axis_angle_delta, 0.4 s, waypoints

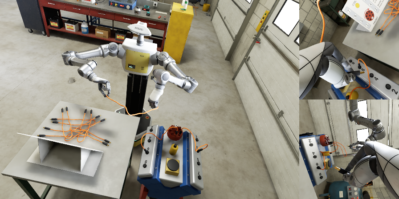R 634 -130 342, 63 43 -65, -32 90 29, 0, tips 17 38 134, 18 59 135, 7 48 68, -11 47 60. L 659 219 344, -8 21 -97, -89 43 17, 0, tips 17 -39 134, 18 -59 136, 7 -49 68, -11 -46 60. Base. Camera 1559 180 1200, -75 0 -66, -13 98 14

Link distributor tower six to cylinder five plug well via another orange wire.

right position: 0.0 0.3 0.0; rotation: -0.91 -0.15 -0.38 0.1; thumb: 0.0 3.4 -1.7; index: 0.6 -3.1 -1.7; ring: 0.0 0.0 0.0
left position: 0.0 0.3 0.0; rotation: -0.92 -0.27 0.27 0.2; thumb: 0.4 -3.6 -1.7; index: 0.7 3.7 -2.1; middle: 0.0 0.0 0.0; ring: 0.0 0.0 0.0
base: -0.5 11.9 -0.3
